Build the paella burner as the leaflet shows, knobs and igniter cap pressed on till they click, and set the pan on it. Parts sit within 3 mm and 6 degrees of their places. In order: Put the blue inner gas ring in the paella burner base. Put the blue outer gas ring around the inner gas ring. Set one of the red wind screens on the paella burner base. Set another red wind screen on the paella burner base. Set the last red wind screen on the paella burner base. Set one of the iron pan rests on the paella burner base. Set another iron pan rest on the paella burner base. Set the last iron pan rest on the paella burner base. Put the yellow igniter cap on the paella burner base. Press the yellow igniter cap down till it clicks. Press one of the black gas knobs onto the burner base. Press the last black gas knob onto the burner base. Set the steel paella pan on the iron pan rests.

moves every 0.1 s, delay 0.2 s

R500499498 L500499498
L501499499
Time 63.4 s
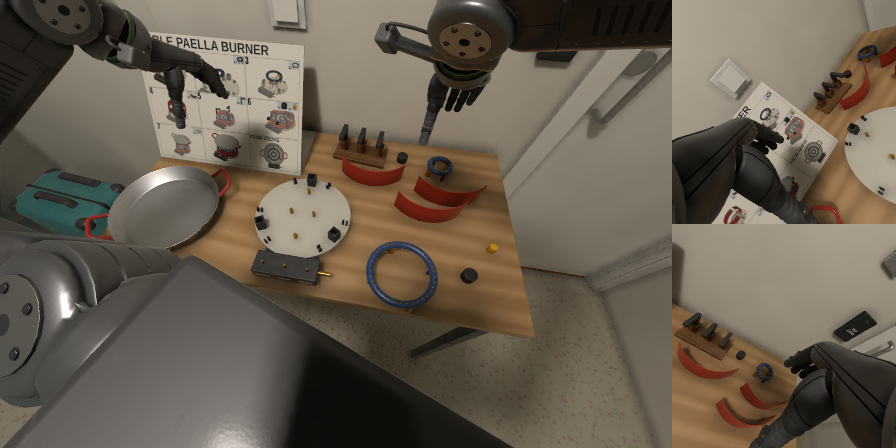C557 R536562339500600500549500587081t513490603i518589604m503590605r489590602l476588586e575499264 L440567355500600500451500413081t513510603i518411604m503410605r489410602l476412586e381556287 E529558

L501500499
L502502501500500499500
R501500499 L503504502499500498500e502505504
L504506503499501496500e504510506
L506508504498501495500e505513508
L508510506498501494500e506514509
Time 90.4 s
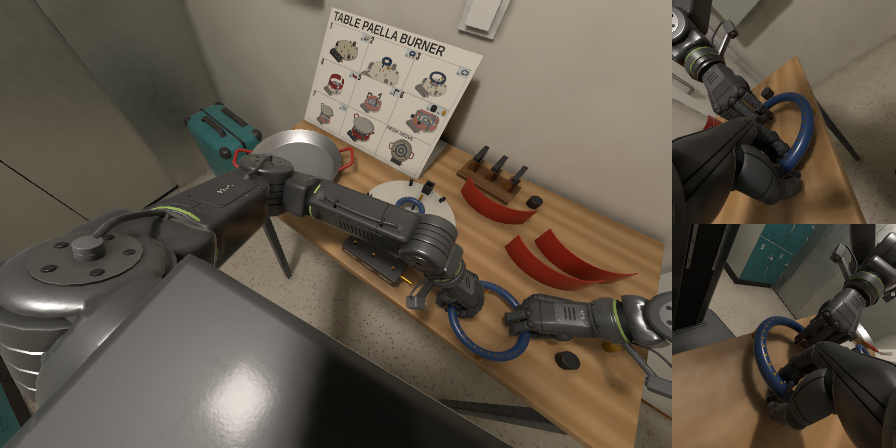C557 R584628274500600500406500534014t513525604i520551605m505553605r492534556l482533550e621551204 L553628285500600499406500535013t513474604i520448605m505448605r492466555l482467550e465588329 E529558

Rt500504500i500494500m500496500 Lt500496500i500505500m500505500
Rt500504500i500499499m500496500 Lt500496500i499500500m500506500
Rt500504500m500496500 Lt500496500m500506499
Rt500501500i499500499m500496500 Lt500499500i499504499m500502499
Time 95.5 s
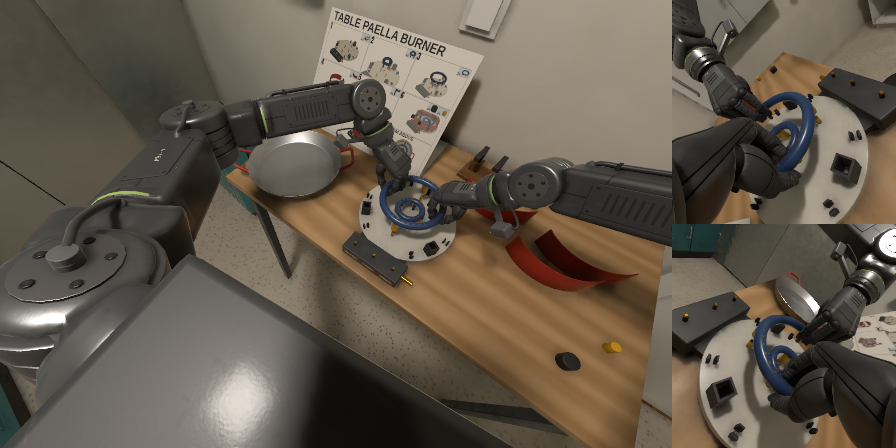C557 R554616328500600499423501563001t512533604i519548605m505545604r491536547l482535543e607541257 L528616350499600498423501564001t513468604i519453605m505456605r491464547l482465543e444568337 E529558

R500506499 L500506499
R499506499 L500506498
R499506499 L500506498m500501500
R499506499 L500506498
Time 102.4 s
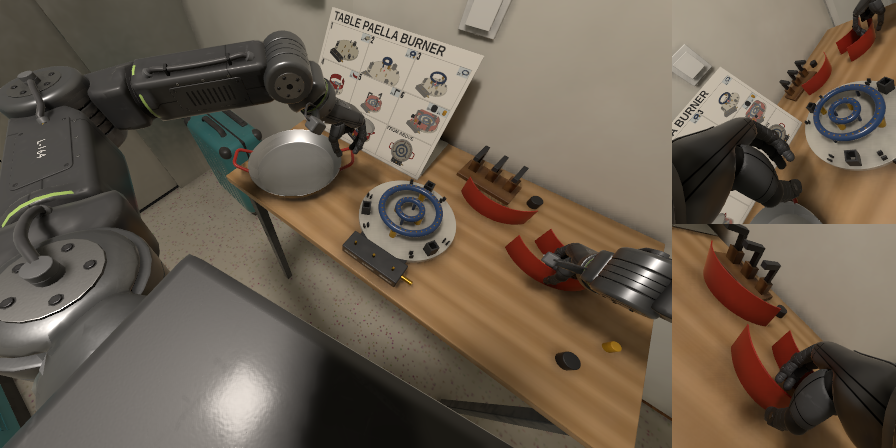C557 R606623301500600500562500578028t512519604i520560605m505560605r492534556l482533550e621547220 L503591355500600500410500456020t512477604i520445605m505445605r492466555l482467550e410552327 E529558

Ri499490498m500490497
Ri499490498
hold
Rm500496499
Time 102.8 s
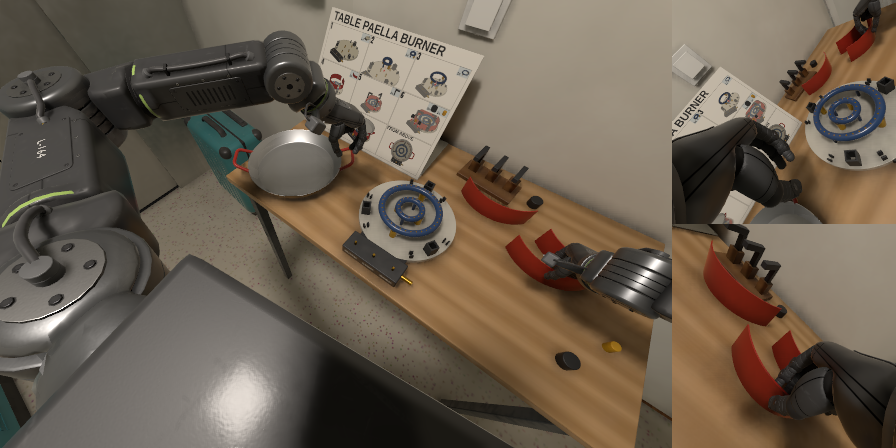C557 R606623301500600500562500578002t514532605i518547605m503546605r492534556l482533550e621547220 L503591355500600500410500456020t512477604i520445605m505445605r492466555l482467550e410552327 E529558

Rt500502499i500497499m500495498
Rt499504499i500496499m500495498
Rt499506498i500496498m500495498
Rt499507498i500496498
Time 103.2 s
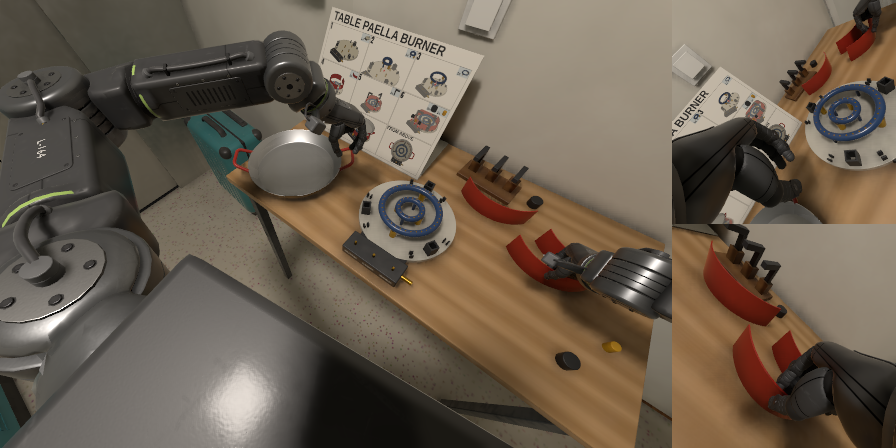C557 R606623301500600500562500578000t513531605i518544605m503543604r492534556l482533550e621547220 L503591355500600500410500456020t512477604i520445605m505445605r492466555l482467550e410552327 E529558

Rt499509498m501497499
hold
hold
R499492499
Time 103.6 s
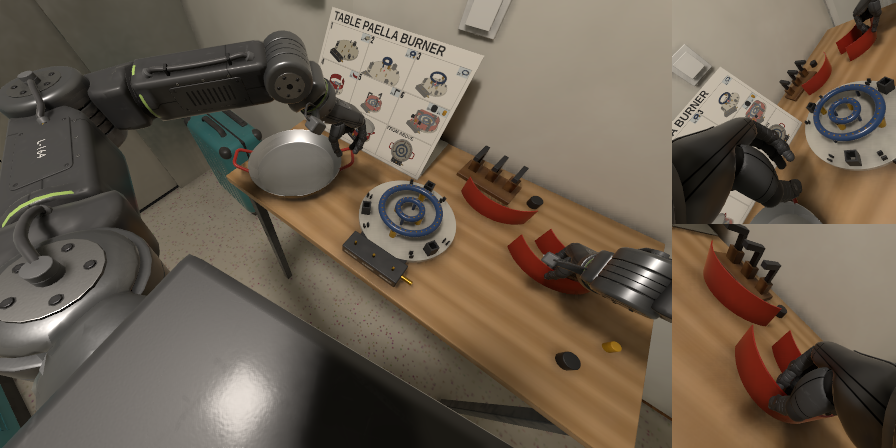C557 R606623301500600500562500578000t513531605i518544604m504543604r492534556l482533550e621547220 L503591355500600500410500456020t512477604i520445605m505445605r492466555l482467550e410552327 E529558

R499483499
R499472500500499500500e500485495
R497463502500496500500
R494454505499491500500
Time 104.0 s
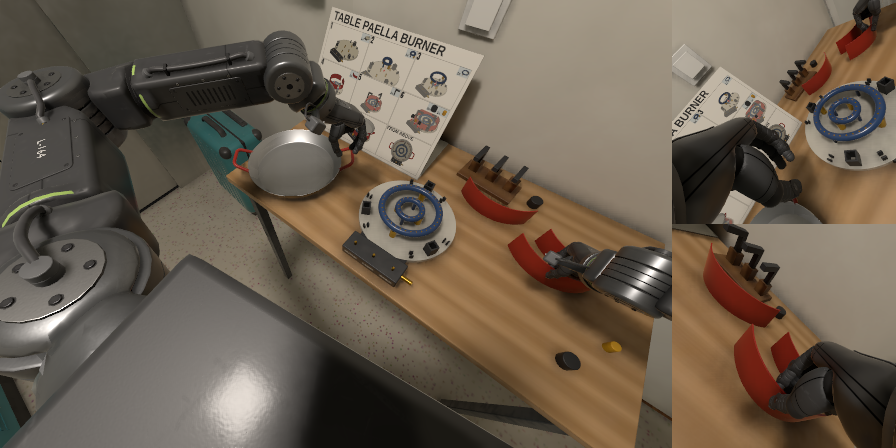C557 R606620301500600500562500578000t513532605i518544604m504543604r492534556l482533550e621545218 L503591355500600500410500456020t512477604i520445605m505445605r492466555l482467550e410552327 E529558

R490450508500485500500
R484458513500477501500
R479470517500469501500
R476483519500465500500e498489509
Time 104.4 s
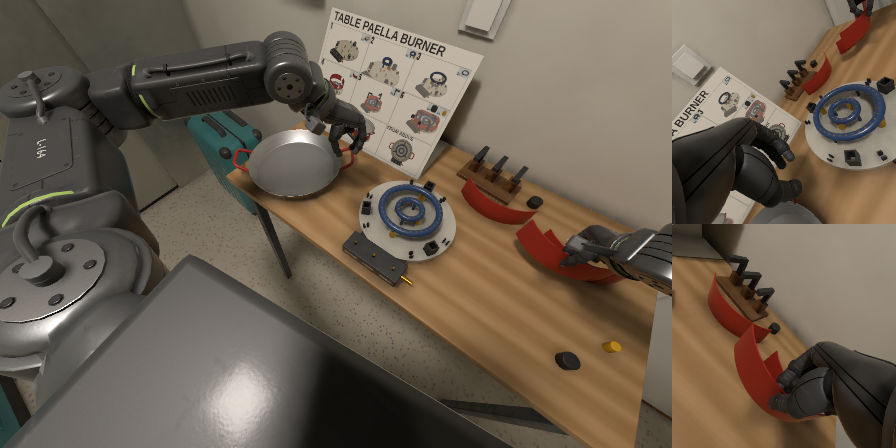C557 R603604303500600500549500587000t513532605i518544604m504543604r492534556l482533550e621539216 L503591355500600500410500456020t512477604i520445605m505445605r492466555l482467550e410552327 E529558

R474491521500462500500e497489516
R474496521501462500500
R474498521501462501500
R474499521501462501500
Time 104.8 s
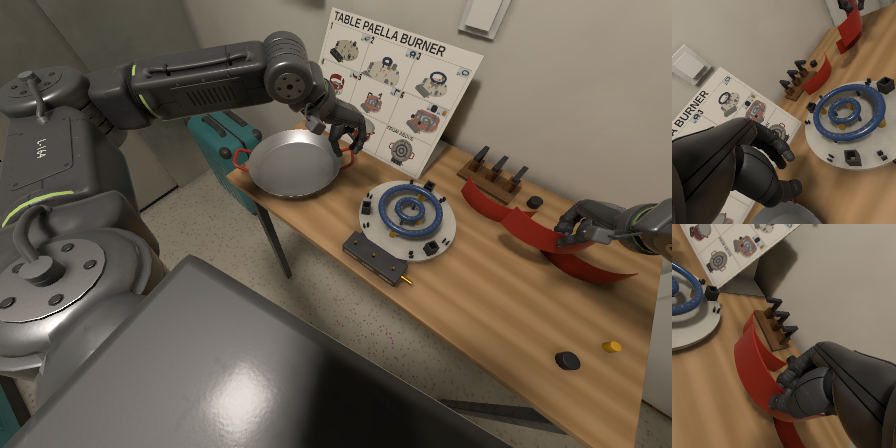C557 R596599309500600499515501599000t513532605i518544604m504543604r492534556l482533550e620535220 L503591355500600500410500456020t512477604i520445605m505445605r492466555l482467550e410552327 E529558

R474499522501461501500
R474500522501461501500
R474500522501461501500
R473500521501462501500
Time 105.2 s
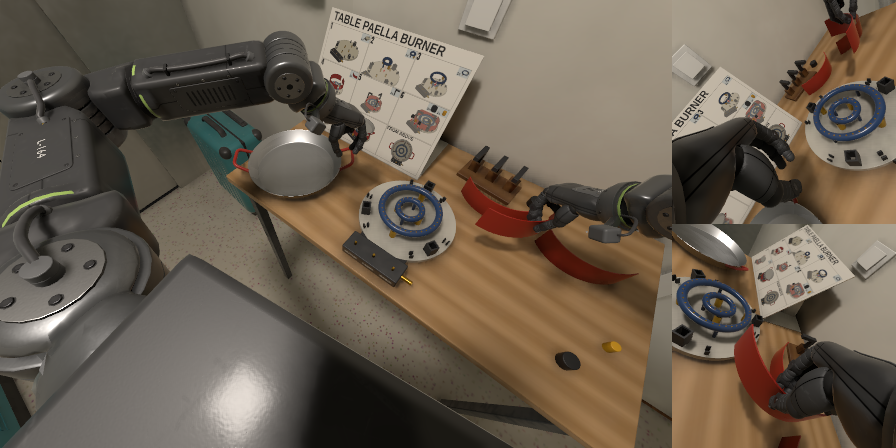C557 R588599317500600499471501596000t513532605i518544604m504543604r492534556l482533550e619536229 L503591355500600500410500456020t512477604i520445605m505445605r492466555l482467550e410552327 E529558

R473501521501462501500
R473503521501461501500
R473504521502461501500e482520543
R473507520502462501500e478520545
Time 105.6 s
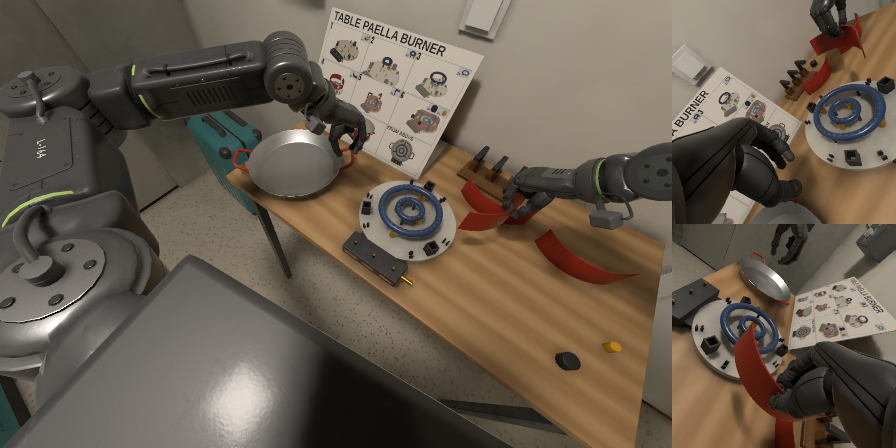C557 R579599324500600499432501574000t513532605i518544604m504543604r492534556l482533550e616542241 L503591355500600500410500456020t512477604i520445605m505445605r492466555l482467550e410552327 E529558

R474510520501463501500e473518546
R477515518501466500500
R480518515501471500500
R486522509501481500500
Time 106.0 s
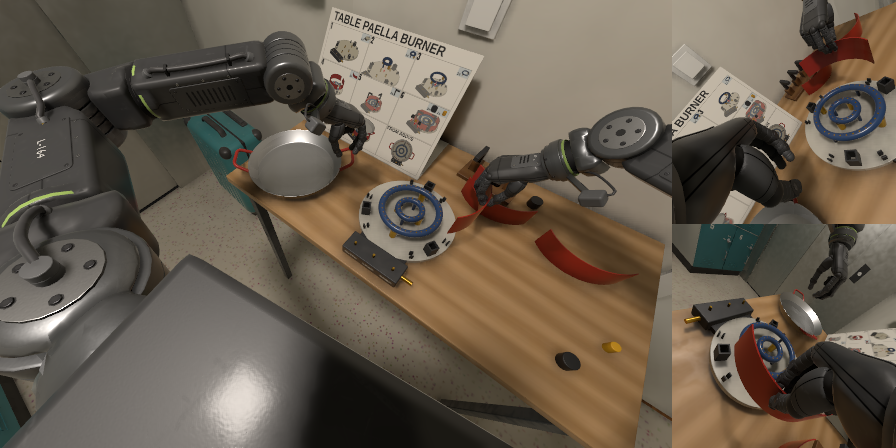C557 R570602332499600499407500537000t513532605i518544604m504543604r492534556l482533550e608548256 L503591355500600500410500456020t512477604i520445605m505445605r492466555l482467550e410552327 E529558

R493524504
R498518500
hold
hold
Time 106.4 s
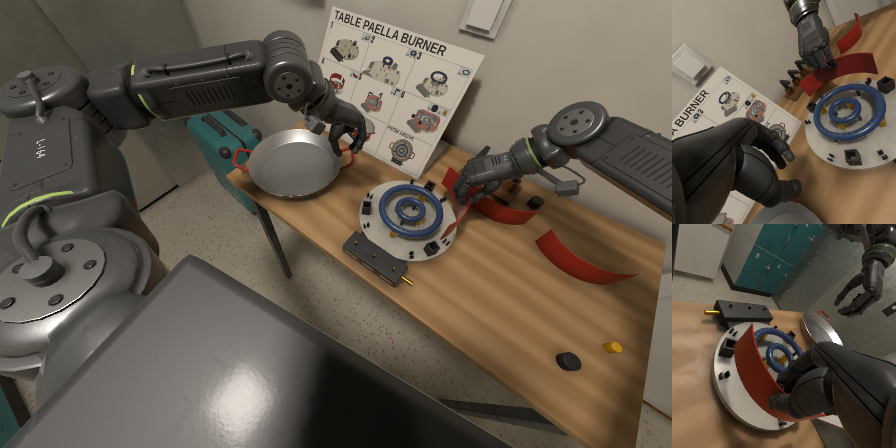C557 R566610335499600500401499517000t513532605i518544604m504543604r492534556l482533550e603554262 L503591355500600500410500456020t512477604i520445605m505445605r492466555l482467550e410552327 E529558

R500500499
hold
hold
R500500498501497500500
R500501497502495500500
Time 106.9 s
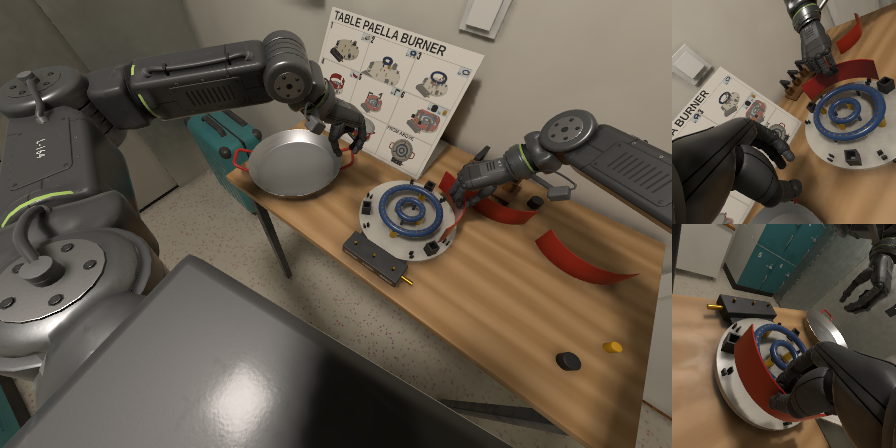C557 R566611335500600500401500517000t513532605i518544604m504543604r492534556l482533550e603554262 L503591355500600500410500456020t512477604i520445605m505445605r492466555l482467550e410552327 E529558

R500501497503494500500
R500501497503495500500
R501503497
R500505498501498500500
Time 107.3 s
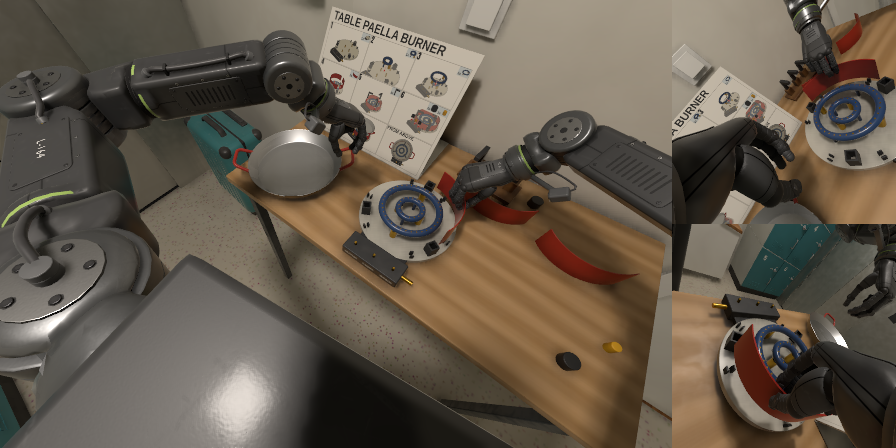C557 R566612335500600503401499511000t513532605i518544604m504543604r492534556l482533550e603555262 L503591355500600500410500456020t512477604i520445605m505445605r492466555l482467550e410552327 E529558

R500506498
R500506499
R500506499
R500507499
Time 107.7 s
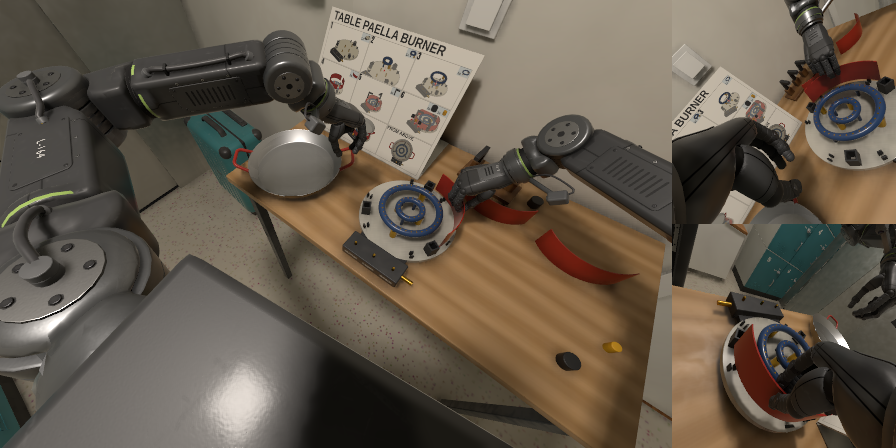C557 R566614335500600503400499509000t513532605i518544604m504543604r492534556l482533550e602556262 L503591355500600500410500456020t512477604i520445605m505445605r492466555l482467550e410552327 E529558

R500508498e498502501
R500510498
hold
R500504499
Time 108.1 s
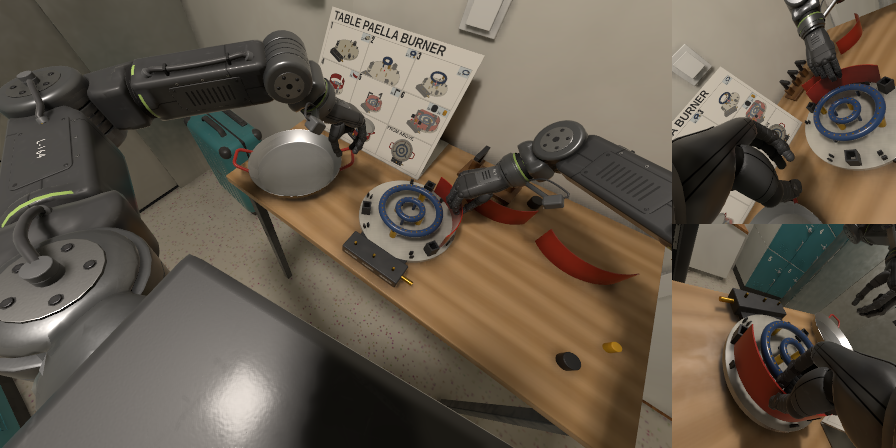C557 R566617335500600503400499509000t513532605i518544604m504543604r492534556l482533550e602557263 L503591355500600500410500456020t512477604i520445605m505445605r492466555l482467550e410552327 E529558

hold
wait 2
Rt497486499i500508500m501510501
Rt498485499m501509500
Rt499486498i499508500m501508499
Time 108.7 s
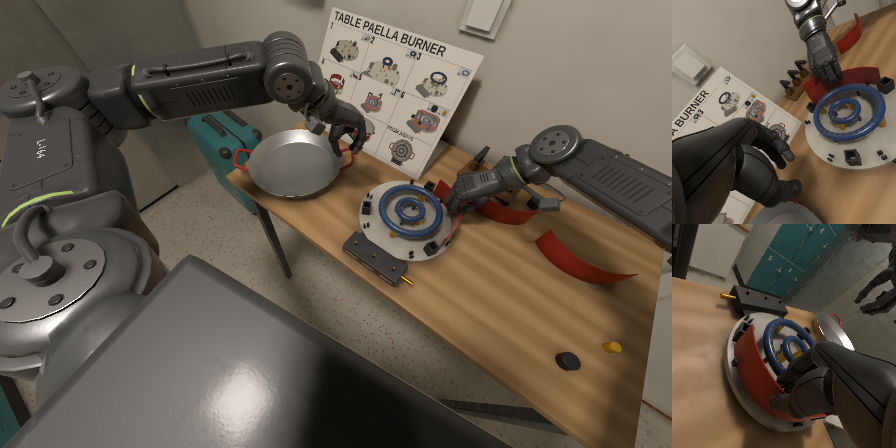C557 R566618335500600503400499509006t512528605i518546604m505547604r492534556l482533550e602558263 L503591355500600500410500456020t512477604i520445605m505445605r492466555l482467550e410552327 E529558

Rt499491499i500506501m500507501
Rt499499500i500503501m499503501
Rt499503501i500501501
Rm499499500
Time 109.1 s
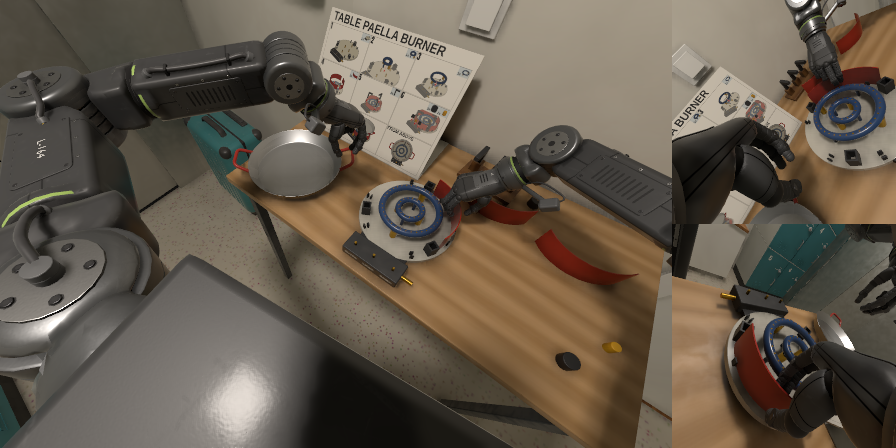C557 R566618335500600503400499509025t510517604i518554605m505555605r492534556l482533550e602558263 L503591355500600500410500456020t512477604i520445605m505445605r492466555l482467550e410552327 E529558

Rm499499500
hold
hold
R500490498t502498500i502506500m502506500
R500480498
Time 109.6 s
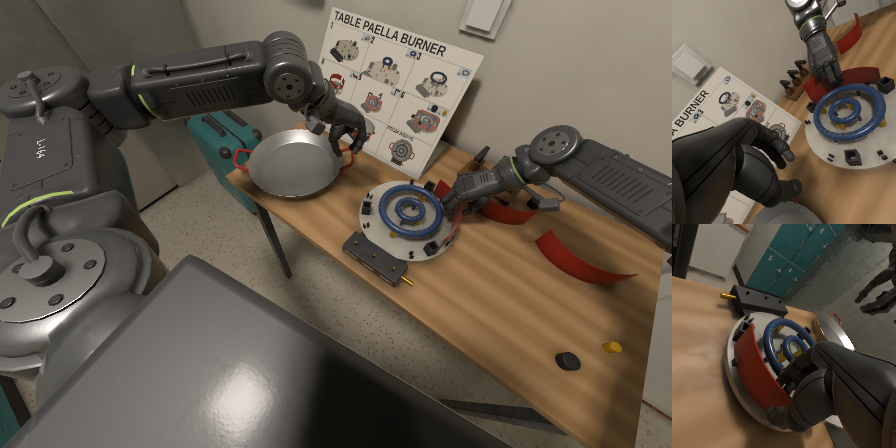C557 R566618335500600503400499509020t510521605i518554605m503554605r492534556l482533550e602558263 L503591355500600500410500456020t512477604i520445605m505445605r492466555l482467550e410552327 E529558

R502470498500501500500
R505465497500505500500i501502500
R513466492500514500500e516479483
R523471487500524500500e525477469
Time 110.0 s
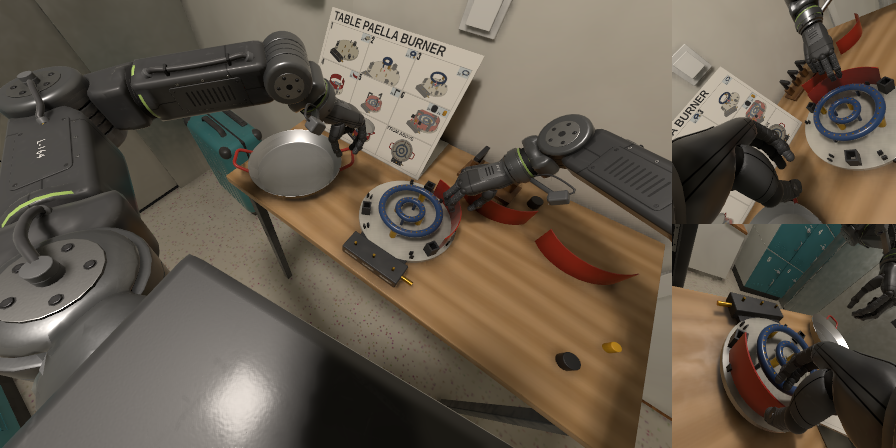C557 R567610334500600503401499511028t512519605i520559605m505560605r492534556l482533550e603554261 L503591355500600500410500456020t512477604i520445605m505445605r492466555l482467550e410552327 E529558

R531481482500533500500
R536490479499537501500
R537496479499539501500
R538500479499540501500
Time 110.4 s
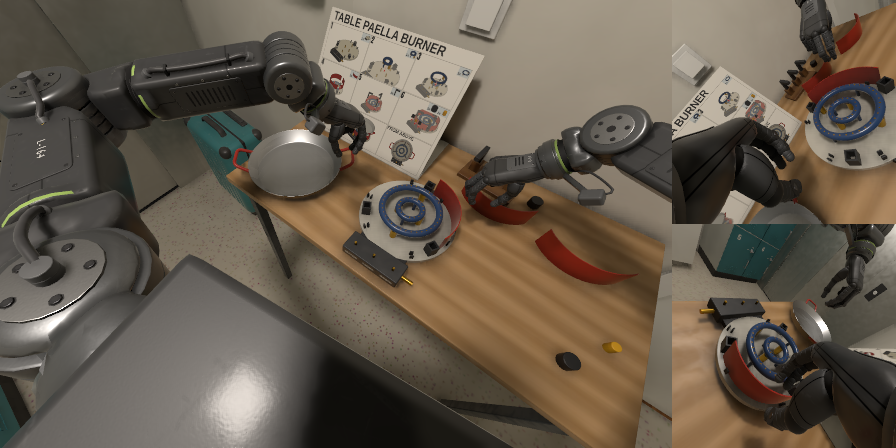C557 R576602330501600503410500543028t512519605i520559605m506560605r492534556l482533550e612547249 L503591355500600500410500456020t512477604i520445605m505445605r492466555l482467550e410552327 E529558

R538502479500540501500e516484459
R537503479500540501500e513484460
R537503479500540501500e509483466
R537503479500540501500
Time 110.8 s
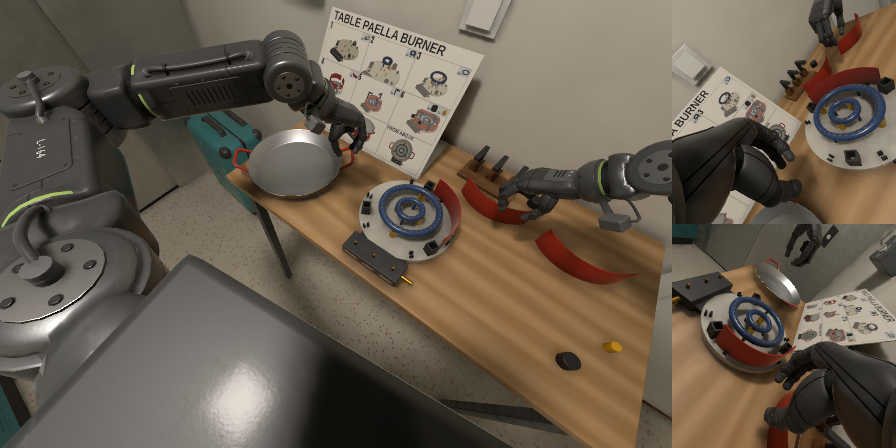C557 R589603323502600502439500579028t512519605i520559605m506560605r492534556l482533550e618542235 L503591355500600500410500456020t512477604i520445605m505445605r492466555l482467550e410552327 E529558

R537503480500540501500
R537503480500540501500
R537503480500540501500
R537503480500541500500
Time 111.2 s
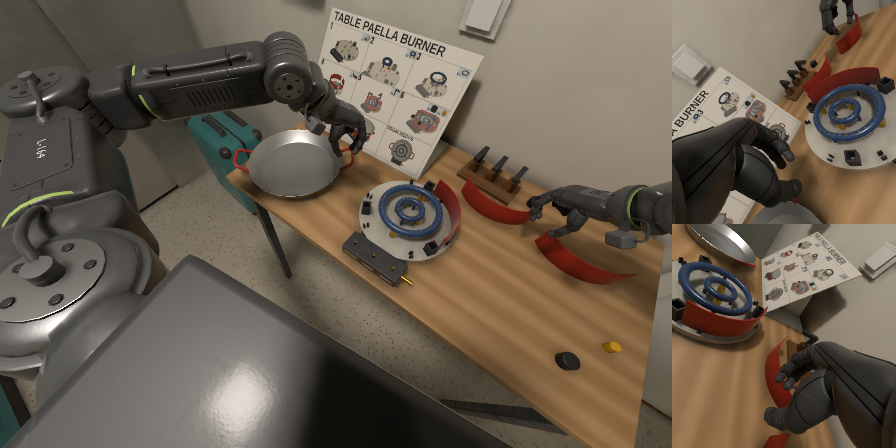C557 R601605316501600501481499598028t512519605i520559605m506560605r492534556l482533550e620538224 L503591355500600500410500456020t512477604i520445605m505445605r492466555l482467550e410552327 E529558

R538504480500541500500
R538505480500541500500
R536508481500538500500e501505491
R532511483500535500500
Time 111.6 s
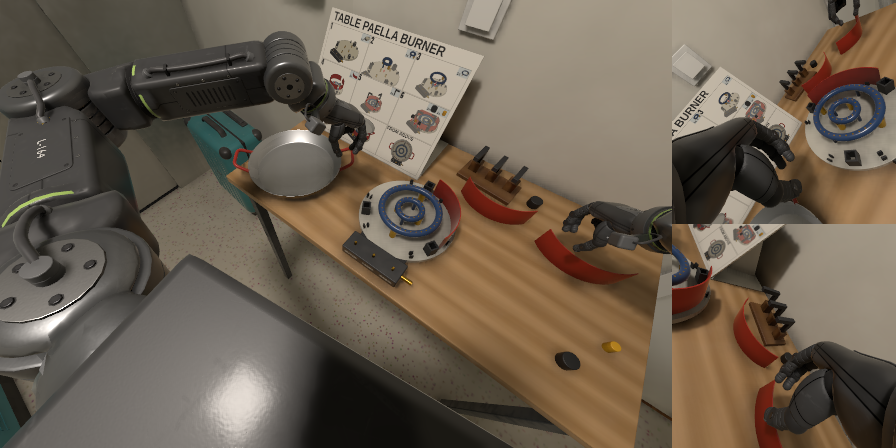C557 R614606310500600500528500596028t512519605i520559605m506560605r492534556l482533550e621539216 L503591355500600500410500456020t512477604i520445605m505445605r492466555l482467550e410552327 E529558

R527516486500529500500
R520519489500522500500
R512515493500514500500
hold
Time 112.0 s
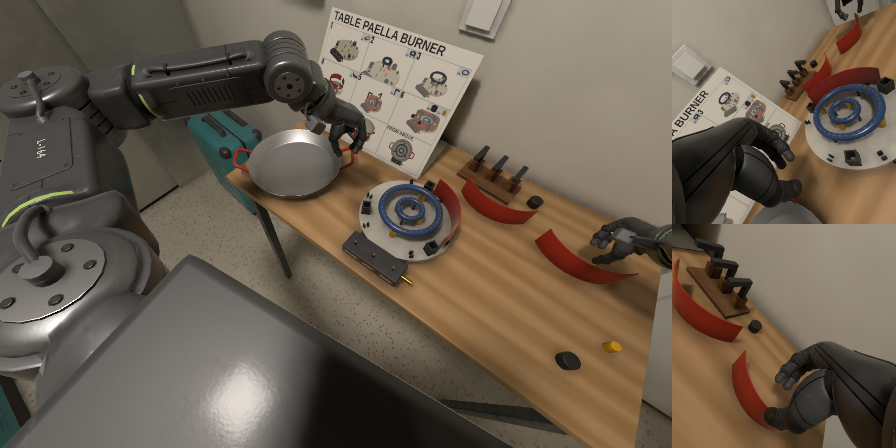C557 R623611305500600501559500580028t512519605i520559605m506560605r492534556l482533550e622541215 L503591355500600500410500456020t512477604i520445605m505445605r492466555l482467550e410552327 E529558

R501502498
hold
hold
R500504500499499499500
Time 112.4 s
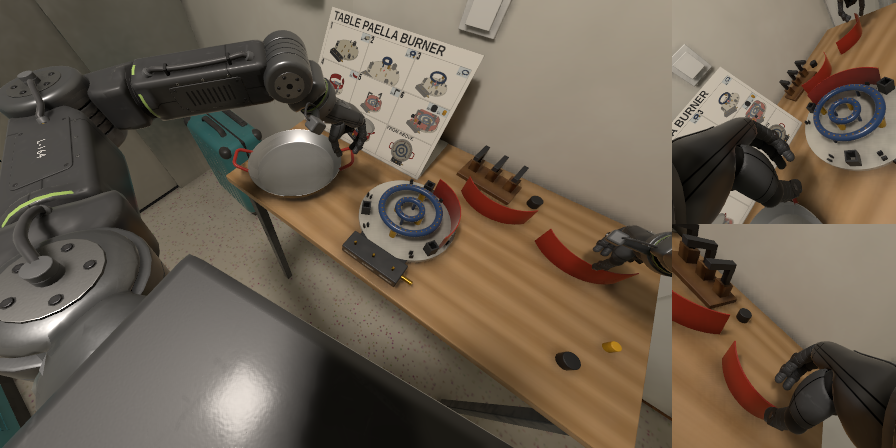C557 R625613304500600501564500577028t512519605i520559605m506560605r492534556l482533550e622542215 L503591355500600500410500456020t512477604i520445605m505445605r492466555l482467550e410552327 E529558

R499510500
R499516500
R499520500
R500520499500500500500
R500518499
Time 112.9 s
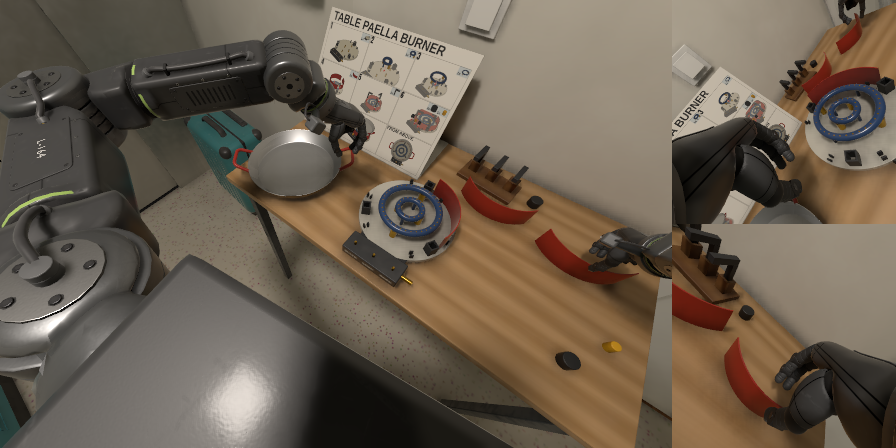C557 R625617304501600500563500577028t512519605i520559605m506560605r492534556l482533550e622544217 L503591355500600500410500456020t512477604i520445605m505445605r492466555l482467550e410552327 E529558

R499512499
hold
hold
hold
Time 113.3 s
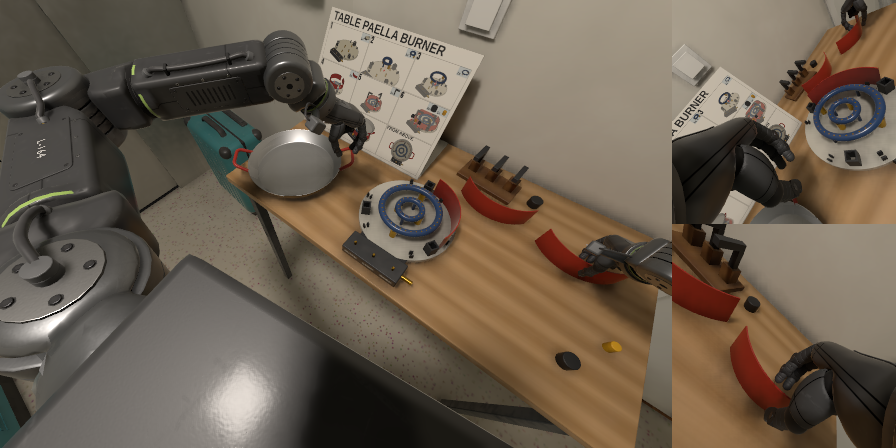C557 R625623304500600499563500577028t512519605i520559605m506560605r492534556l482533550e622546218 L503591355500600500410500456020t512477604i520445605m505445605r492466555l482467550e410552327 E529558

hold
Rt501514500i498493501m498492501
Rm498491501
R500499499t501512500i499492501m498490500
Ri499490499m500490498
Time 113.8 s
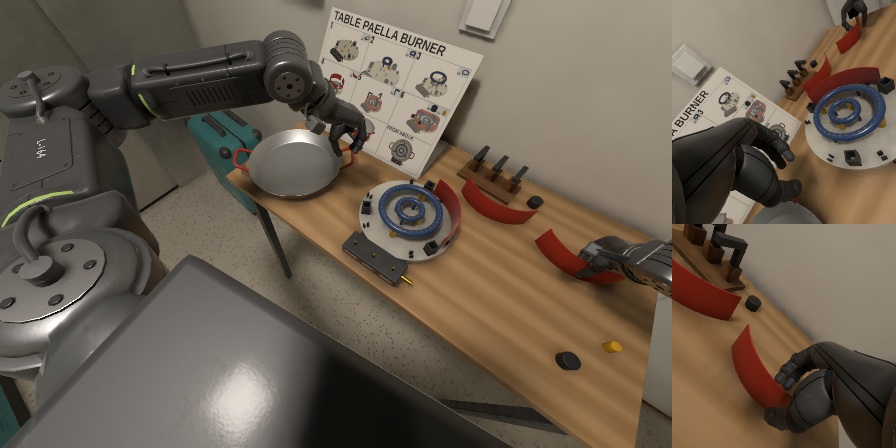C557 R625623304500600499563500577020t513524605i519557606m504556606r492534556l482533550e622546218 L503591355500600500410500456020t512477604i520445605m505445605r492466555l482467550e410552327 E529558

Ri499490498
Ri499493498m500495498
Rm500497499
Rt500503499i500497499m500496498
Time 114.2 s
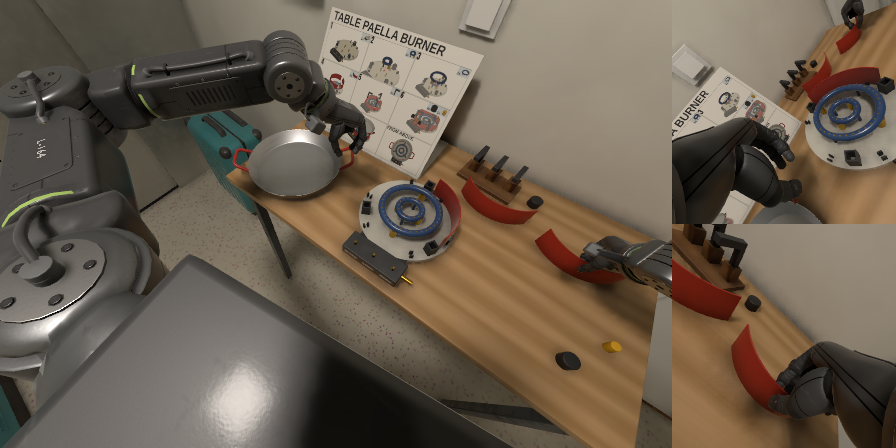C557 R625623304500600499563500577001t513532605i517546605m504546605r492534556l482533550e622546218 L503591355500600500410500456020t512477604i520445605m505445605r492466555l482467550e410552327 E529558

Rt500504498i500496498m500495498
Rt500505497i500495497m500495497
Rt499507497
Rt499509497
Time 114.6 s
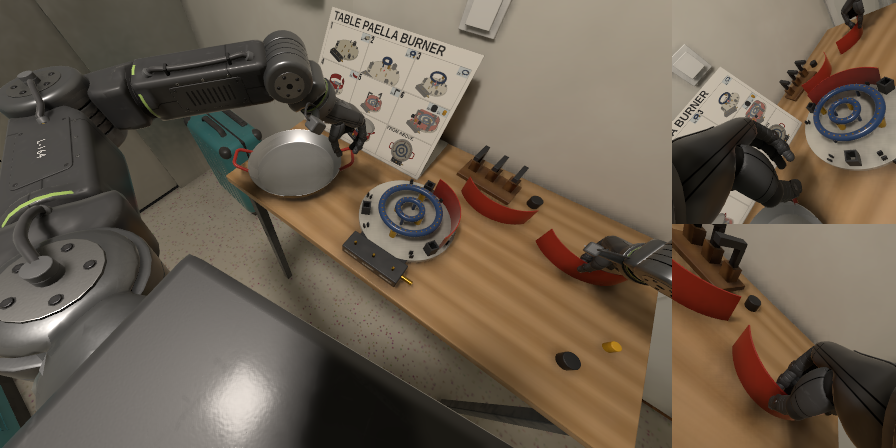C557 R625623304500600499563500577000t513531605i517544604m504543604r492534556l482533550e622546218 L503591355500600500410500456020t512477604i520445605m505445605r492466555l482467550e410552327 E529558

Rt499510498m500498499
hold
R499495499
R500488499e500493499
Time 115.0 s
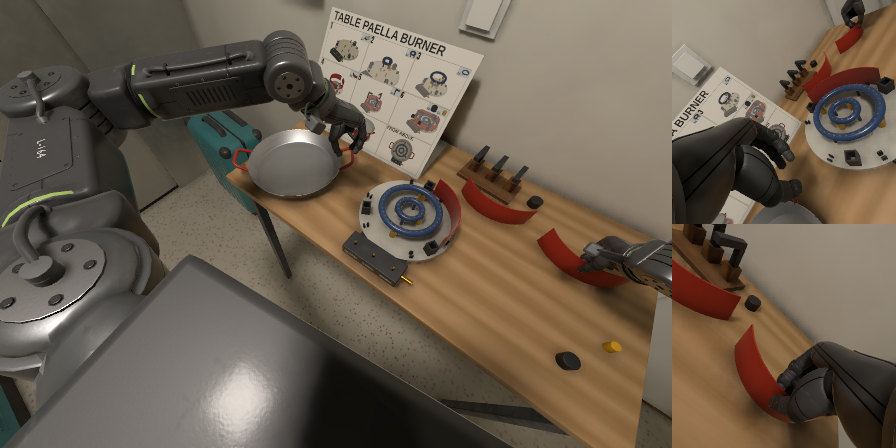C557 R625623304500600499563500577000t513532605i518544604m503543603r492534556l482533550e622546218 L503591355500600500410500456020t512477604i520445605m505445605r492466555l482467550e410552327 E529558

R496480500500499500500e500489498
R488474502500497500500
R475470504500495500500
R462466506500491500500
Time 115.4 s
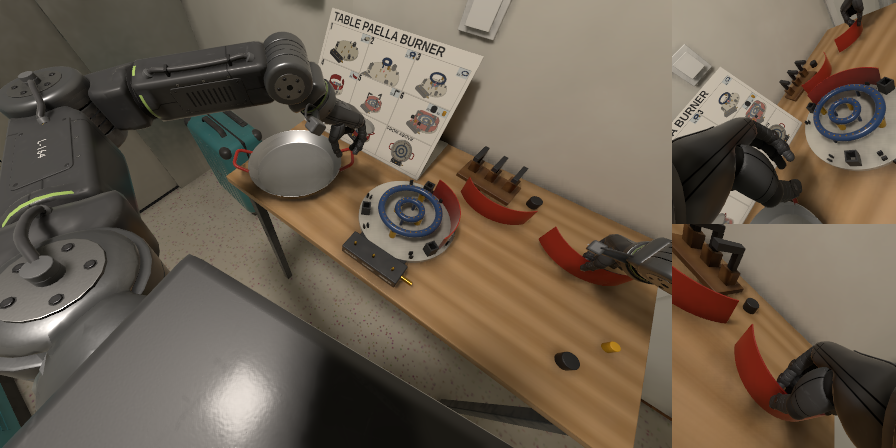C557 R624620304500600500563500578000t513533605i518544604m503544604r492534556l482533550e621545217 L503592355500600500410500456020t512477604i520445605m505445605r492466555l482467550e410552327 E529558

R450465509500488500500
R441465510500486500500e496483516
R436467511500485500500e494481523
R433468511500485500500e493480526
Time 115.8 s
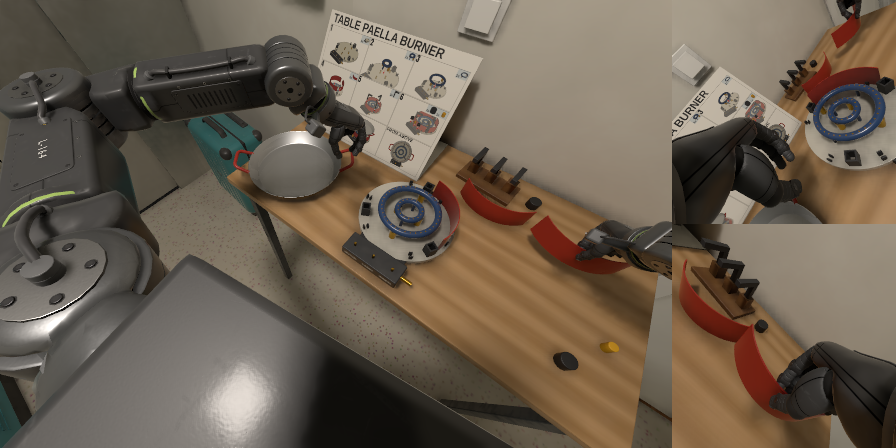C557 R611609307501600500555500584000t513533605i518544604m503544604r492534556l482533550e621541219 L503592355500600500410500456020t512477604i520445605m505445605r492466555l482467550e410552327 E529558

R432471511499484501500e491481531
R431475511499484501500e489482535
R430481512500483501500e486483539
R428489512500483500500
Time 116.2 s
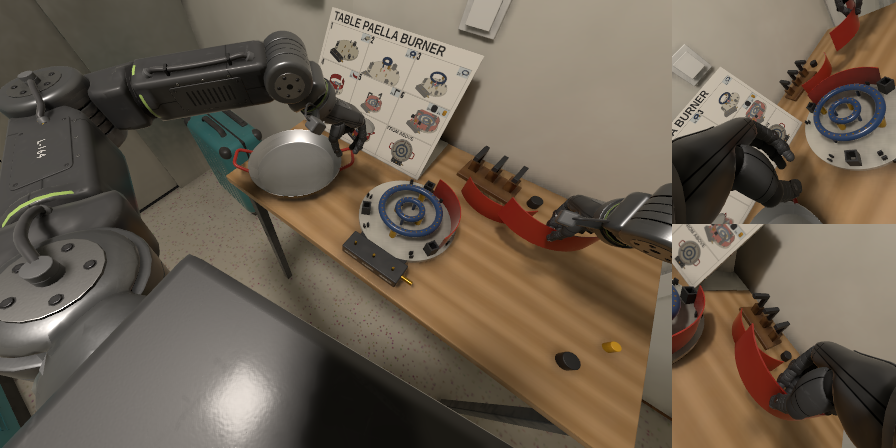C557 R587597312501600499537500593000t513533605i518544604m503544604r492534556l482533550e619533229 L503591355500600500410500456020t512477604i520445605m505445605r492466555l482467550e410552327 E529558

R427495512500483500500
R426498512500483501500
R426500513500483501500e473496550
R426500512500483501500e468496550
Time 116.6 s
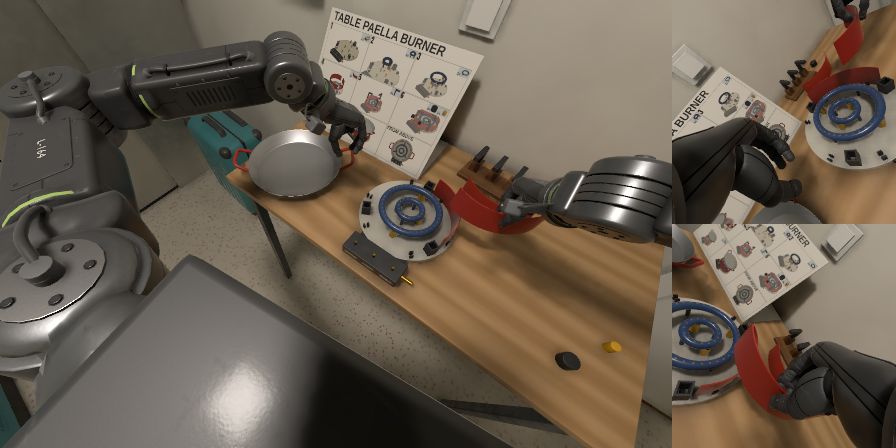C557 R566594316502600499520500598000t513533605i518544604m503544604r492534556l482533550e612529244 L503591355500600500410500456020t512477604i520445605m505445605r492466555l482467550e410552327 E529558

R427502512501483501500e464498549
R427505512501483501500e462503547
R433509511501484501500e462507543
R442512509500486501500
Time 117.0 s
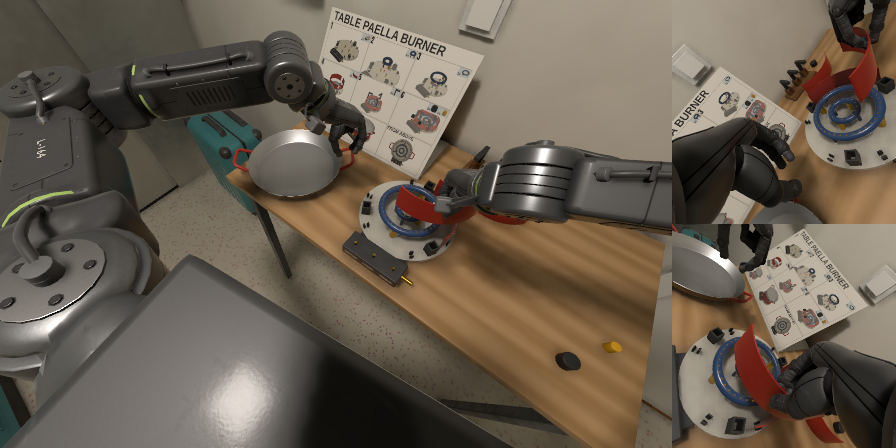C557 R541595321501600499501501600000t513533605i518544604m503544604r492534556l482533550e601528261 L503591355500600500410500456020t512477604i520445605m505445605r492466555l482467550e410552327 E529558

R454514507500489501500
R467517505501492501500
R480515503501495501500
R490509501
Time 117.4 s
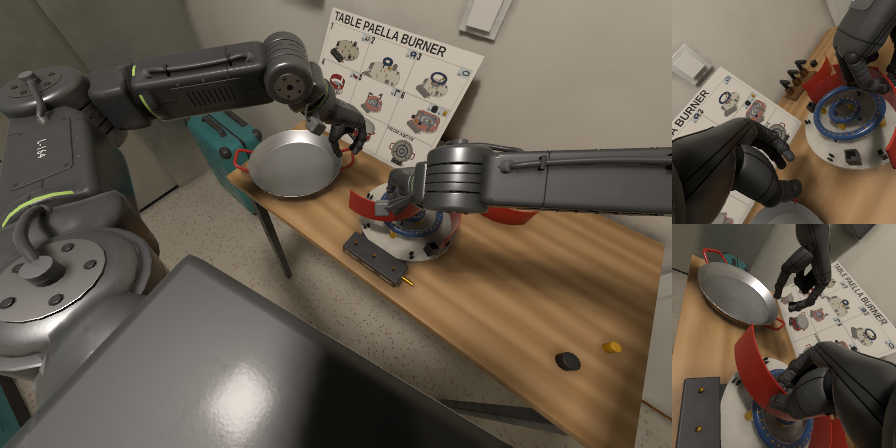C557 R522599324501600499485501599000t513533605i518544604m503544604r492534556l482533550e591532272 L503591355500600500410500456020t512477604i520445605m505445605r492466555l482467550e410552327 E529558

hold
hold
hold
hold
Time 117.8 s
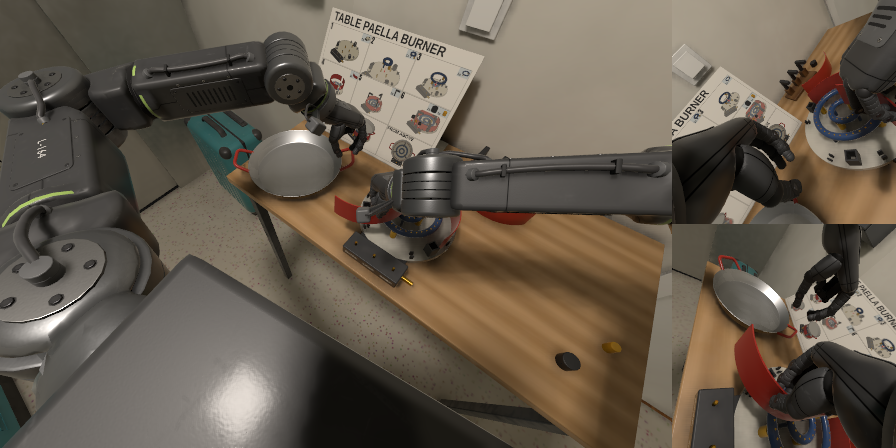C557 R518602325500600500482500598000t513533605i518544604m503544604r492534556l482533550e589534274 L503591355500600500410500456020t512477604i520445605m505445605r492466555l482467550e410552327 E529558

B499503495
B498510485
B496517474
B494523464
B493529455
